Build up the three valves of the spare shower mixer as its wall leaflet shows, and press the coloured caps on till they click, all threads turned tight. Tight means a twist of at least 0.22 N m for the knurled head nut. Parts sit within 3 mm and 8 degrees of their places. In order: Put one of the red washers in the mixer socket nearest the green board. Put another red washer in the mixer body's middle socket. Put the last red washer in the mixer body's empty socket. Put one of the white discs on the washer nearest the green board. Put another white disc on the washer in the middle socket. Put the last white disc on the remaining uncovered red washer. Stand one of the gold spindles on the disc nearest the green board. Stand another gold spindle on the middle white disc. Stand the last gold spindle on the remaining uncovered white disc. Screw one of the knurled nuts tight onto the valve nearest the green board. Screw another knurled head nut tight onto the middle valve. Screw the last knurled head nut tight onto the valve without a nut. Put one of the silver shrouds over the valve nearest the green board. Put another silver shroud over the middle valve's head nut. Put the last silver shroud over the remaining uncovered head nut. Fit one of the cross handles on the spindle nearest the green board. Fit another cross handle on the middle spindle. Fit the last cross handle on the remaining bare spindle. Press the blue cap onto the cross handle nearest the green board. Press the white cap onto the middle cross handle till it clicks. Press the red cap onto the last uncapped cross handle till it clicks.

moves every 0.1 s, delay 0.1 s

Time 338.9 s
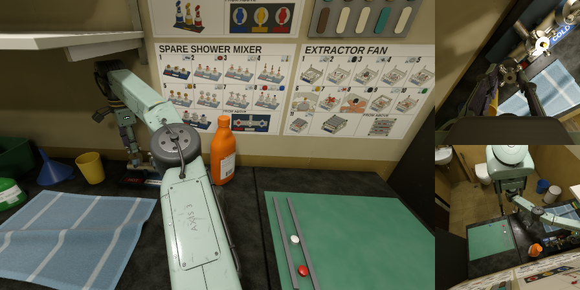C532 R423592392500600500561500421038e480555327 E510532

R500511500
R500507500
hold
R500501500
hold
hold
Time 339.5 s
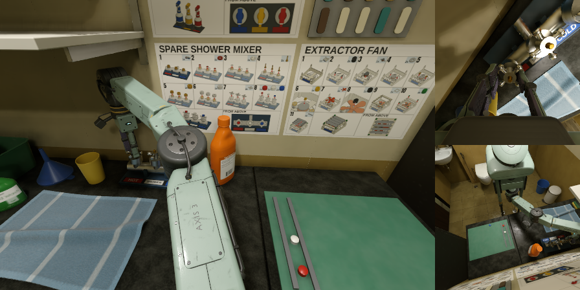C532 R422596392500600500561500421038e483557328 E510532

R500501500500500500514
hold
hold
R500500500
hold
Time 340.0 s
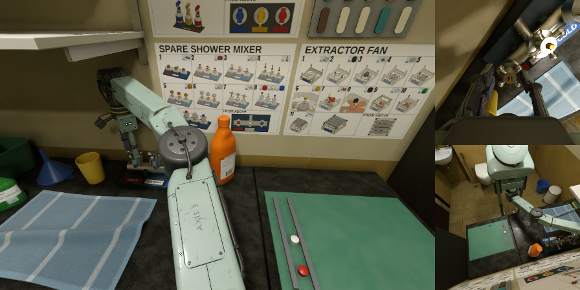C532 R423596392500600500561500421052e483557328 E510532

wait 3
R500493500
R501486500
R507478496500499500500
R517476492500498500481
R532484487500496500500e546484502
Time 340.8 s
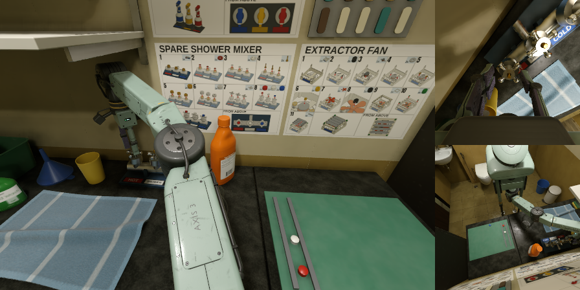C532 R424591392500600500562500421052e483555327 E510532

R544494481500494500500
R551500477499493500500
R552499476499493500500
R552499476499493500500
R553500475499493500500
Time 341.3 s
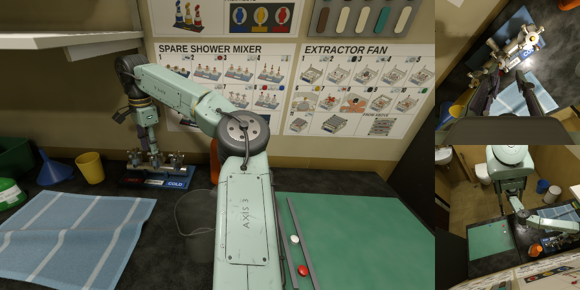C532 R449586381500600501571501429033e521548325 E510532

R553500476499493500500
R552500477498492500500
R553501477498493500500
R554501477499495500500
R554501477
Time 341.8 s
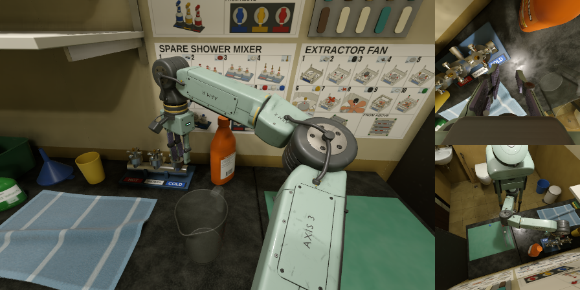C532 R477587368499600501579501439033e550548313 E510532

R553501478
R553502479
R553503479
R553503478e534507463
R552504477e531507461
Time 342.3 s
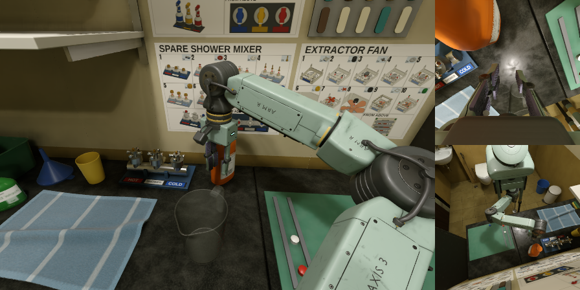C532 R505587356499600501580501440033e571552295 E510532

R551506474
R549508472e526504453
R547509469499502499500e522497447
R545509466499503499500e519502447
R543510464499505500500e517508447
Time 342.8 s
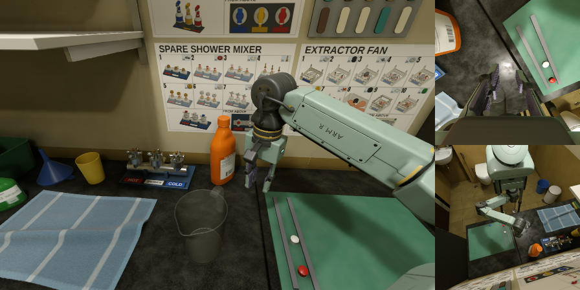C532 R532591341500600501579500438033e585555268 E510532

R542510464499506500500e511500442
R541510462500507500500e506499441
R540510462500507500500e505509445
R540512461499508500500e500505443
R540512460499508499500e493498442
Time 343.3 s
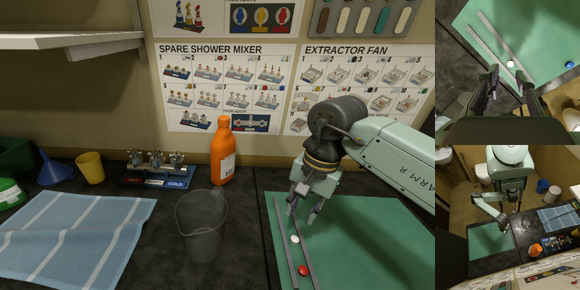C532 R552596323500600501572501431033e589557243 E510532

R539512459499508499500e491503445
R537512461499507500500e491511451
R536513463499507500500e485501453
R534513465500506500500e482498456
R528512470500504499500
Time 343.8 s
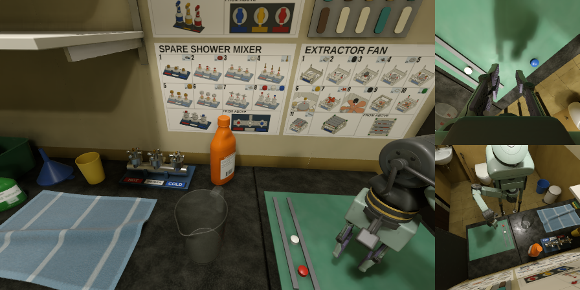C532 R575604300500600500560500420033e582559209 E510532

R522512476
R514512485
R507512492
R503508497
hold
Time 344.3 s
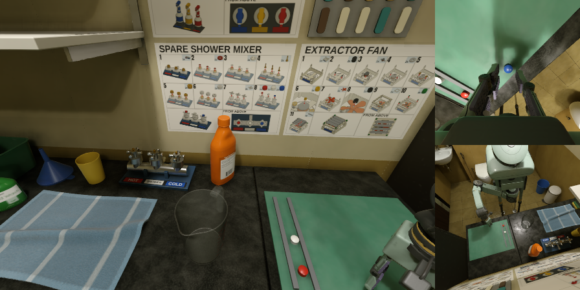C532 R583610291500600500559500419033e580564202 E510532

hold
hold
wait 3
R500503500
R500506500
R500510500
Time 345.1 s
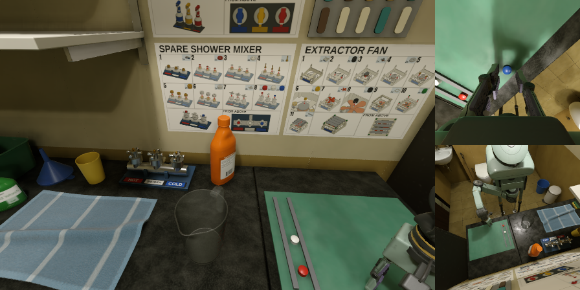C532 R584611291500600500559500419033e580565201 E510532

R500513500
R500512500
R500508500
R500504500
R500502500
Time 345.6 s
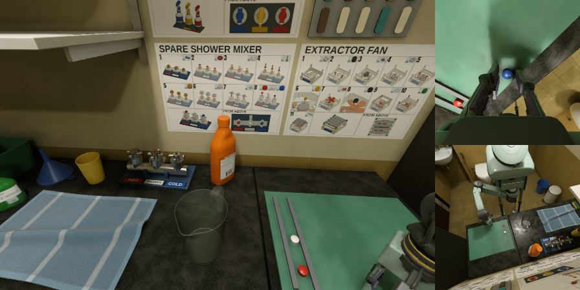C532 R584616291500600500559500419033e580567201 E510532

hold
hold
R500500500500500501481
hold
hold
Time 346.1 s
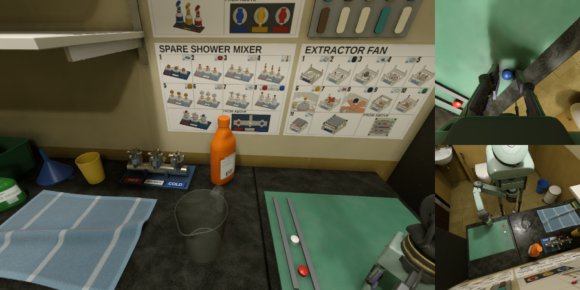C532 R584617291500600500559500419031e580567201 E510532

hold
hold
hold
hold
R500500500500500500494
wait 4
R498494502
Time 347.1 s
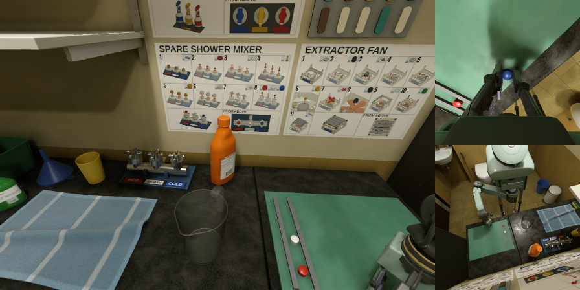C532 R584617291499600500559500419019e580567201 E510532

R495488505
R487480512
R478475520500499500500
R471473528500495500500
R467475532500490500500
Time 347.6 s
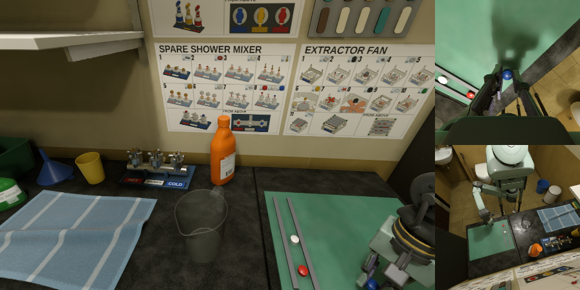C532 R576608298500600500560500420019e583560210 E510532

R464476534500488500500e508479541
R463477535500487500500e506479544
R462478535500487501500e504481546
R463480535500487501500e502484546
R462480535501487501500e500487549
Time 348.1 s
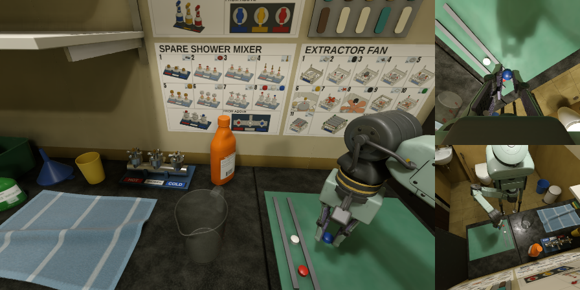C532 R557595316500600499576499435019e585549234 E510532

R461480535501487500500e502498555
R461480534501487500500e498499558
R461481534500487500500e492492553
R461481533500489500500e485486548
R459481533501491500500e481484546
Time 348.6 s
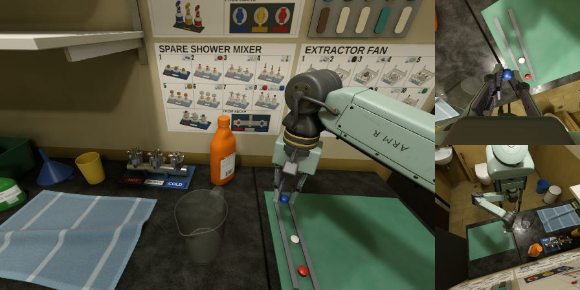C532 R536584334500600499590499455019e582545263 E510532

R457482531501493501500e478484544
R456483529501494501500e478493547
R454487528501495500500e477502550
R454494528500495500500
R455499529500496500500
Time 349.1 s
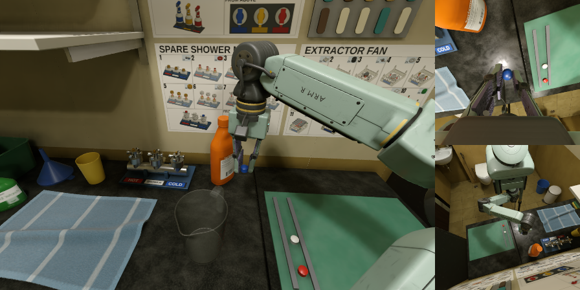C532 R512576350500600499594500466019e569541289 E510532

R453502531501496500500
R456506532501496500500
R457508533501497501500
R457509534501497501500
R458510534501497500500
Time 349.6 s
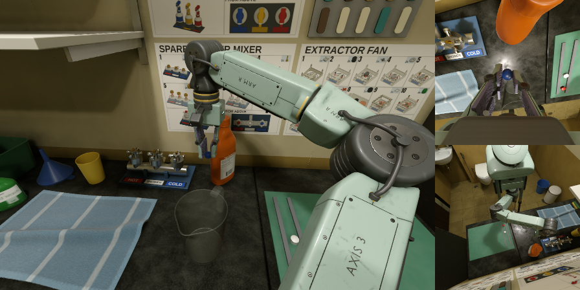C532 R487578367500600499596500473019e549541310 E510532

R459512533501497500500
R460513533502497500500
R466512528
R473511522501499501500
R483511515
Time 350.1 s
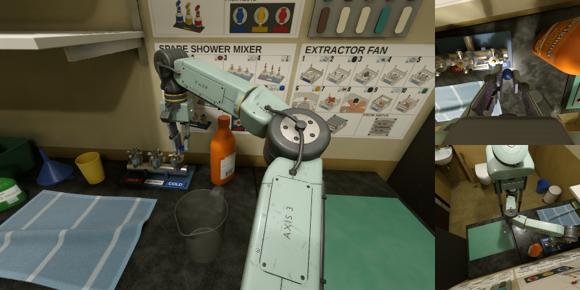C532 R468583382501600499597499478019e531545321 E510532

R491511509
R497507504501500500500
hold
hold
R501500500
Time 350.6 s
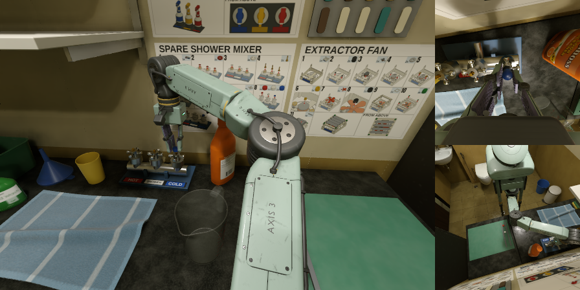C532 R463587386500600500598500478019e525548324 E510532

hold
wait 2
R500502500
R500504500
R500504500
R500503500
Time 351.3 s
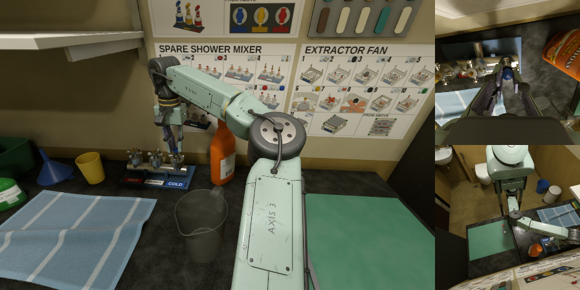C532 R463588386500600500598500478019e526548324 E510532

R500503500
R500503501
hold
hold
R500500500
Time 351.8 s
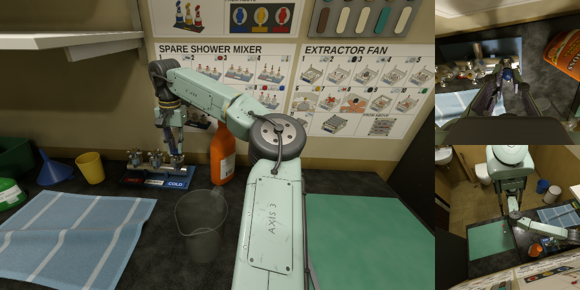C532 R463590386500600500598500478019e526549325 E510532

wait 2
R500503500
R500505500
R500507500
R500508500
R500508500
hold
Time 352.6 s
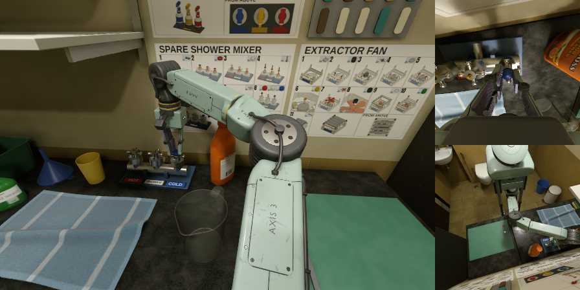C532 R463591386499600500598501478019e526549325 E510532

hold
R501505500
R501503500
R500500500
R500498500
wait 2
R501498500500500500512
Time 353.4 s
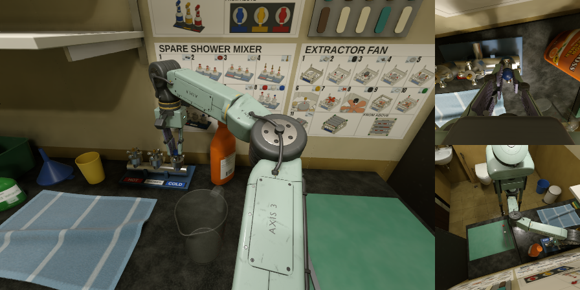C532 R463590386500600500598500478019e526549324 E510532

hold
hold
hold
hold
hold
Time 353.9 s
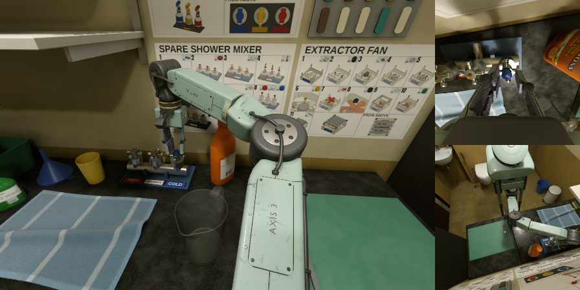C532 R463590386500600500598500478031e526549325 E510532

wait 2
R501494499
R503487496e501490495
R512482485
R522481474500500500503
R530486466500500500500
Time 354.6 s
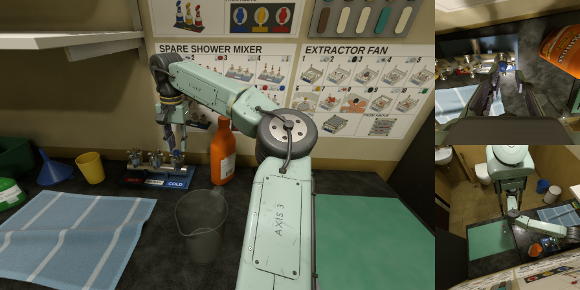C532 R467584382500600500598500478031e529545322 E510532

R536493462
R541500464
R546503468
R550506474
R553508480
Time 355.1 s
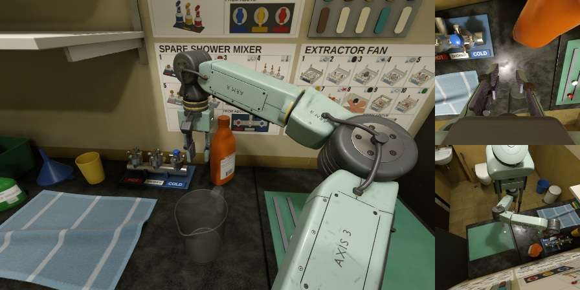C532 R488582364500600501598501478034e552542308 E510532

R554510484e536508468
R554512486
R552514484
R551516480
R547517475
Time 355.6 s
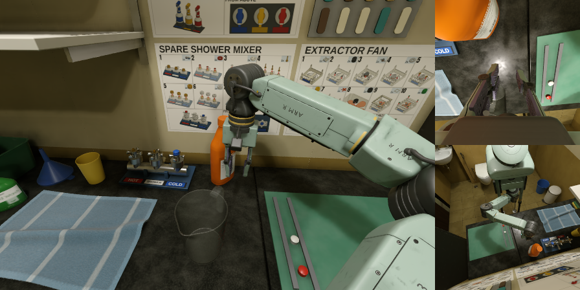C532 R519590354499600500598501478034e575550286 E510532

R544519470
R539520467
R537520465e520515454
R535520463
R532521461e512508447
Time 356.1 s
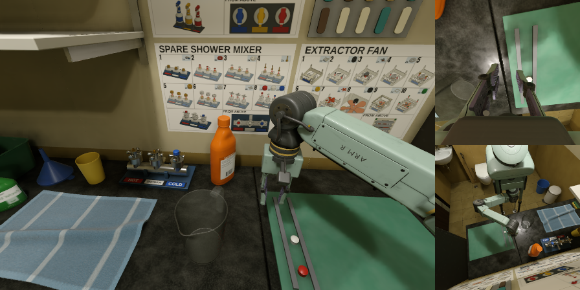C532 R540600336499600500598501478034e588559261 E510532

R528521464e505499449
R522519470
R514517481
R507513491
R503507497
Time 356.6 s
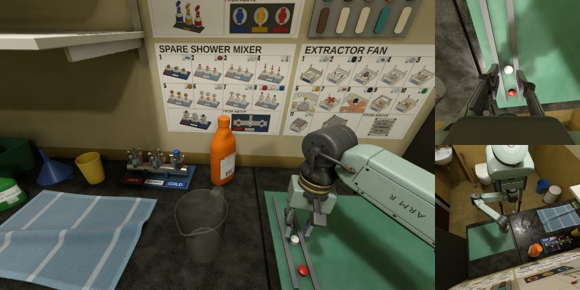C532 R550609323500600500598500478034e590562244 E510532

R501502499
hold
hold
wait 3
R500503501
R500505501
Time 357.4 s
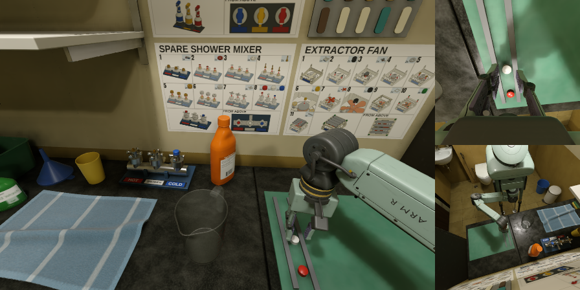C532 R551611323500600500598500478034e591563243 E510532

R499509500
R499511500
R499510500
R500507500
R500504500
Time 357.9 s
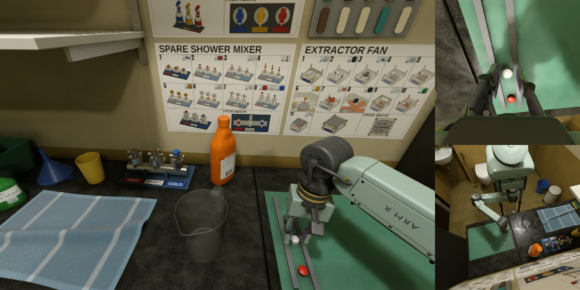C532 R550616323500600500598500478034e591565243 E510532

R500502500
hold
R500501500500501500490
R500501500500501500490
R500501500500500500490
R500501500500500500483
